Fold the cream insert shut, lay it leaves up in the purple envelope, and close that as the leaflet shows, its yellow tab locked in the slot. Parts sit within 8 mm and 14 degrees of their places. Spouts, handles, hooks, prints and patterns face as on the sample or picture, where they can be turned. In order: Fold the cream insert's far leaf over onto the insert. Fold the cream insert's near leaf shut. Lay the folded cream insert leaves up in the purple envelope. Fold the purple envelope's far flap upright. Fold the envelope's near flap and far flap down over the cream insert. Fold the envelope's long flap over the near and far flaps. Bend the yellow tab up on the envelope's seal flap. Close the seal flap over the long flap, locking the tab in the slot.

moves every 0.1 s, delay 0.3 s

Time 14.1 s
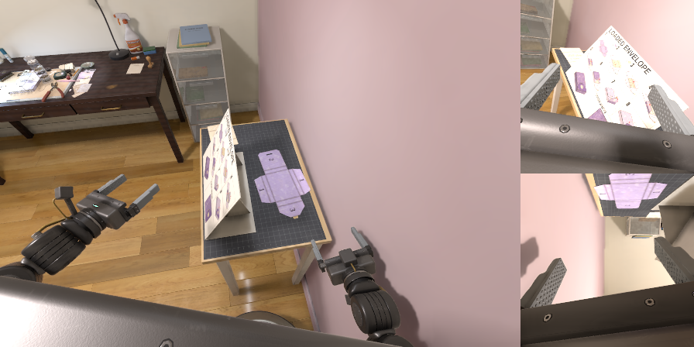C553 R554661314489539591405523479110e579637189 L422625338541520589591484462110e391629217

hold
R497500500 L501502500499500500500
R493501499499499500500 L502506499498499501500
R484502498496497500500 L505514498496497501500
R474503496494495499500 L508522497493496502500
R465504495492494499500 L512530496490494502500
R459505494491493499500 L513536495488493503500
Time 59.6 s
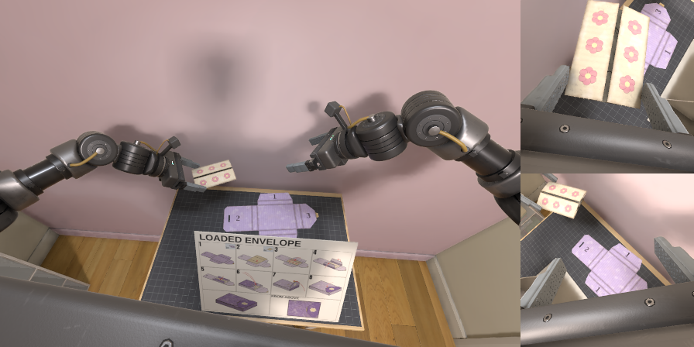C553 R529617353444571542560500580110e620582294 L453653361564573524535500406089e369593297

R501502504
L501501502
hold
hold
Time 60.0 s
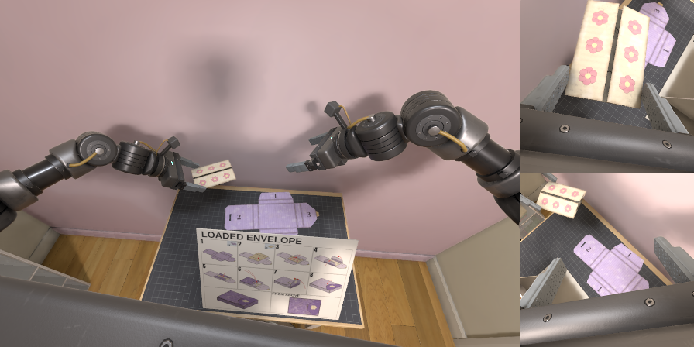C553 R529617354444571543561500580110e620582296 L453653362564573524535500406089e370593298

hold
hold
hold
R501504501e500503500 L501504501e500503500
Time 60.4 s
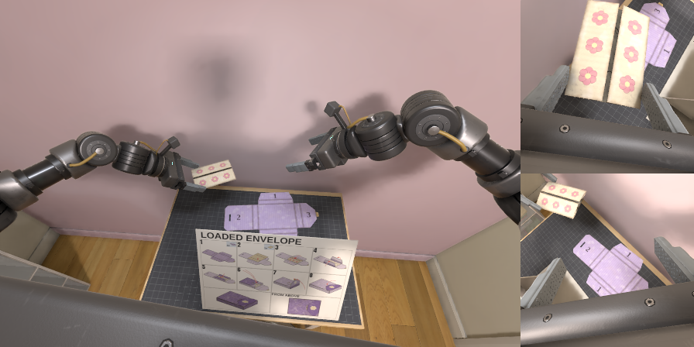C553 R529617354444571543560500580110e620582297 L453653362564573524535500406089e370593298

R500509500e500509500 L500509500e500509500
R500516499e500516500 L500516499e500517500
R500522499e500522500 L500521499e500522500
R500527500e500526499 L500527500e501525500
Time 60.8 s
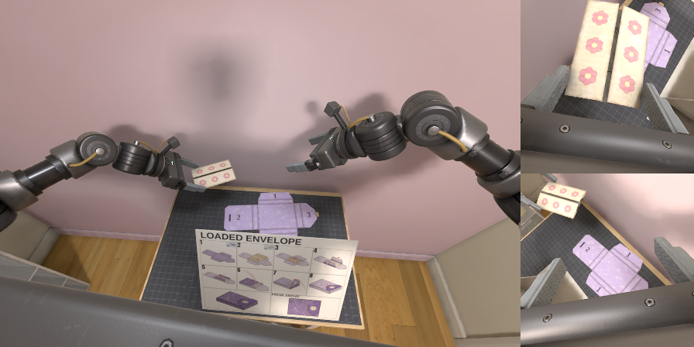C553 R529617354444571543560500580110e620582296 L453653362564573524535500406089e369593298

R500529500e500527498 L500529501e501525499
R500525500e500524499 L500525500e501523500
R500521500e500522500 L500521500e500521500
R500521499e500522500 L500520499e500522500
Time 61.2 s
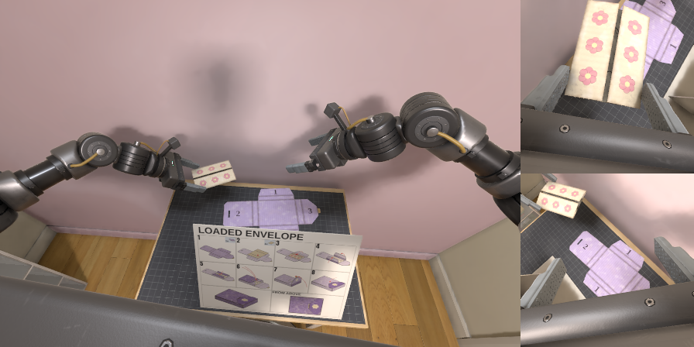C553 R529617354444571543560500580110e620583296 L453654362564573524535500406089e370593298

R500522499e500523500 L500523499e500523500
R500523500e500523500 L500523500e500523500
R500522500e500522500 L500523500e500523500
R500522500e500522500 L500521501e500522500
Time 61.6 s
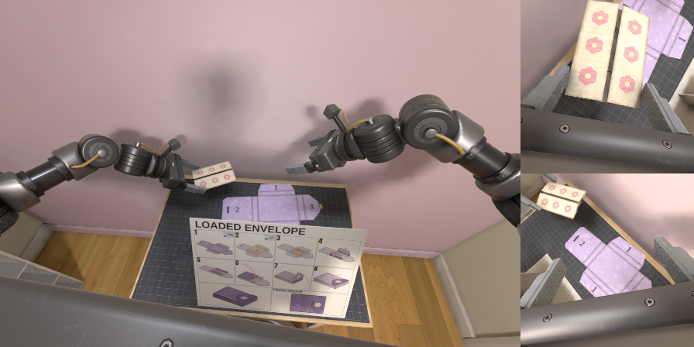C553 R529619354444571543560500580110e620583296 L453655362564573524535500406089e370593298

R500521500e500522500 L500521500e500522500
R500521500e500522500 L500521500e500521500
R500521500e500521500 L500521499e499521500
R500522500e500521500 L500521500e499522500
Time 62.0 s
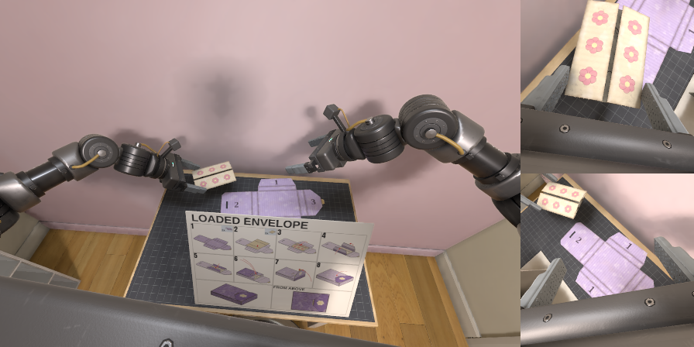C553 R529619354444571543560500580110e620583296 L453655362564573524535500406089e370593298

R500520499e500521501 L500520500e499522500
R500515499e500518502 L500515500e499519501
R500508500 L500508500e498511500
L500502500
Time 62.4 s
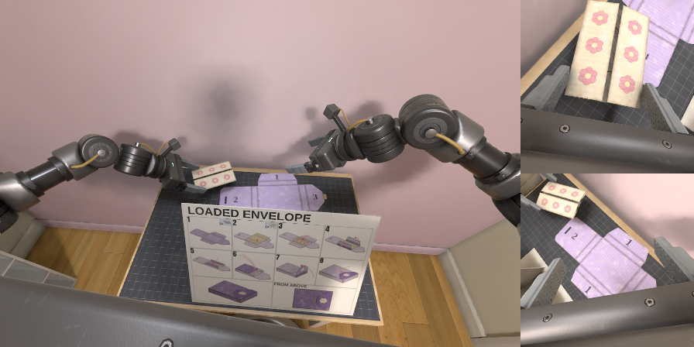C553 R529618354444571543560500580110e620582296 L453654362564573524535500406089e370592298

hold
hold
hold
hold
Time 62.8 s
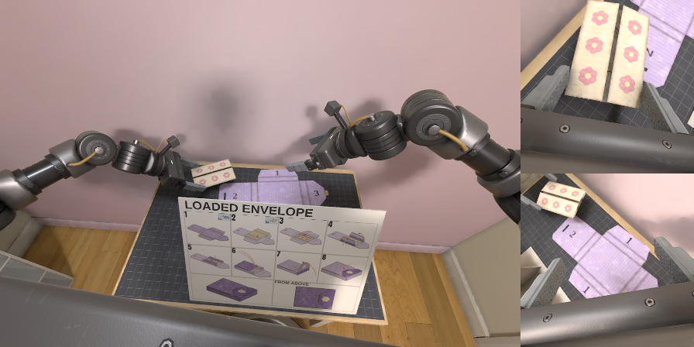C553 R529616354444571543560500580110e620582296 L453652362564573524535500406089e369593298

R501502500500498500500
R502505500499495499500
R504511500499490499500
R505519501498485498500
R509530502498482497500
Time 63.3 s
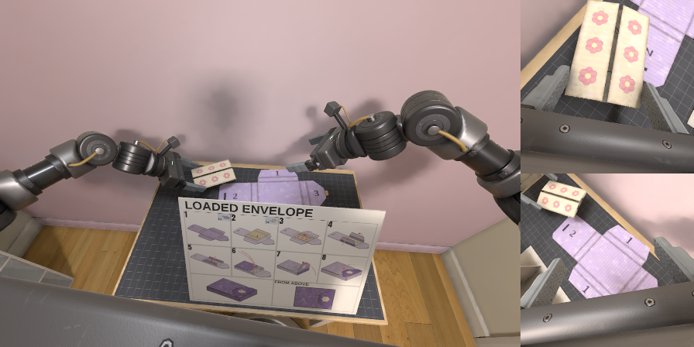C553 R529617354443571542559500581110e620582296 L453653362564573524535500406089e370593298

R511538502497481497500
R512544502497481497500
R513547502498481497500
R512549503498481497500
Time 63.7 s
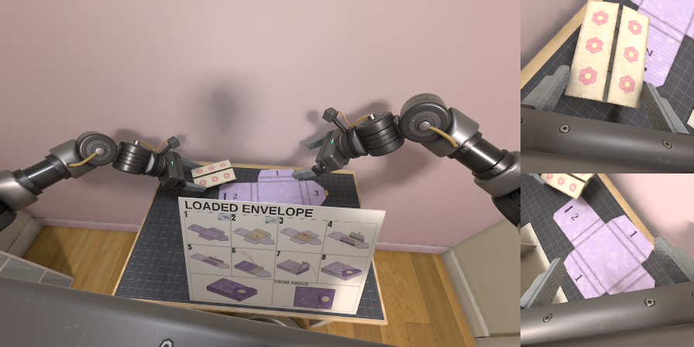C553 R532626354438574528541500591110e620583296 L453653362564573524535500406089e369593298

R512550502498481497500
R508546501498481497500
R507541501498483497500
R504528501499489498500
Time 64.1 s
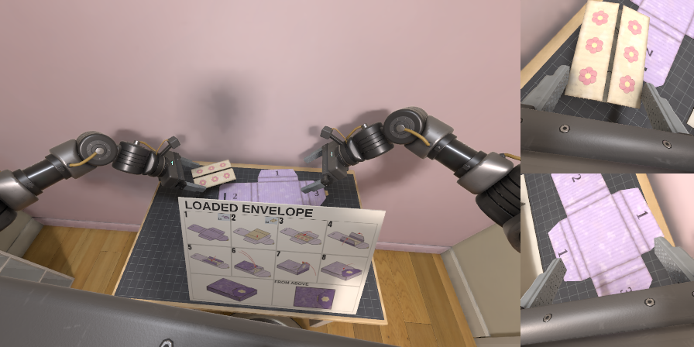C553 R536642355436576511519503598110e615585298 L453653362564573524535500406089e369593298

R503516501
R501507499
hold
R500500500
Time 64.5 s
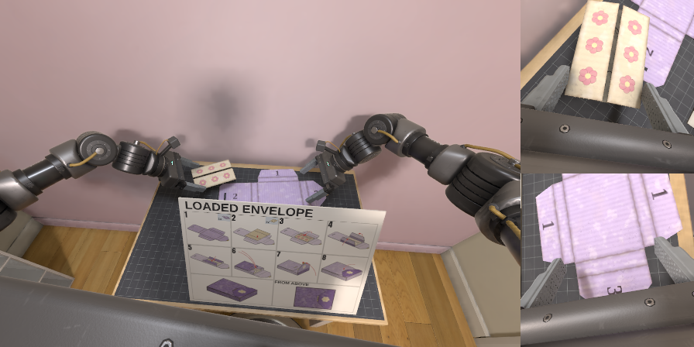C553 R539659355438578494497505600110e604585305 L453653362564573524535500406089e370593298

hold
hold
R500505499
R500511499
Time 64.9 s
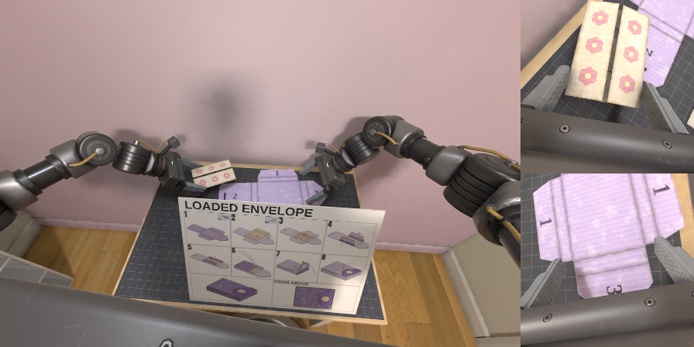C553 R539660356438578494497505600110e603586305 L453653362564573524535500406089e369593298

R500514499
R500513500
R500510500
R500507500
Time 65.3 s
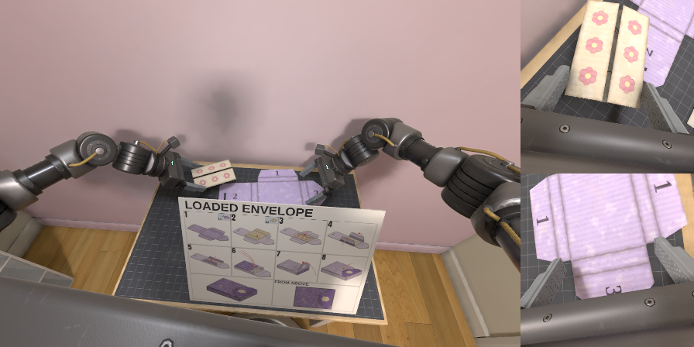C553 R539662356438578494497505600110e603587305 L453653362564573524535500406089e369593298

R500503499
R500501497
R500502495
R500502494501500500500
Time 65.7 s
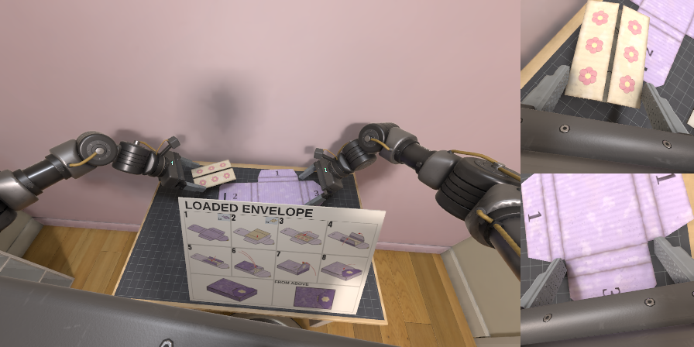C553 R539666356438578494497505600110e601588305 L453653362564573524535500406089e370593298

R501502495502500500500
R501502495502500500500
R500502497502500500500
hold
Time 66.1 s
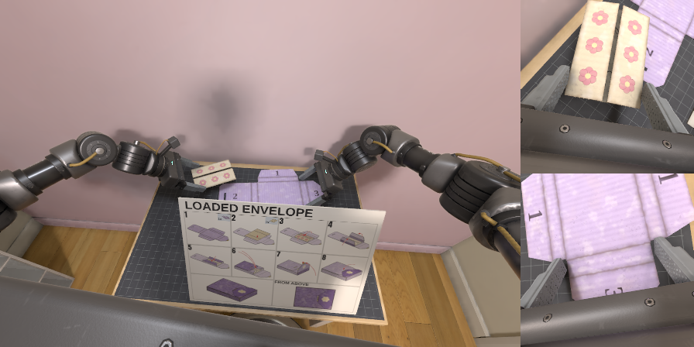C553 R539666355438579496497503600110e603589304 L453653362564573524535500406089e370593298

hold
hold
R500501499500500500497
hold
